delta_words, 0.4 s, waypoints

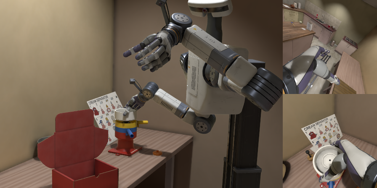R -73 497 2187, -62 79 3, 2 -2 100, 96, tips 16 -21 119, 22 111 122, 4 110 124, -13 108 121, -28 102 103. L -19 97 1116, -84 46 -29, -33 -1 94, 96, tips 15 12 123, 21 -106 124, 4 -106 125, -13 -107 122, -28 -104 102. Base. Camera 723, 1 18 98, 100 -3 0

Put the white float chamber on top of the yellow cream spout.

R right 4 down 6 away 4 tipaway 1 tipleft 1t496512503i499478505m500487502r501489503l500501499 L right 0 B500500500
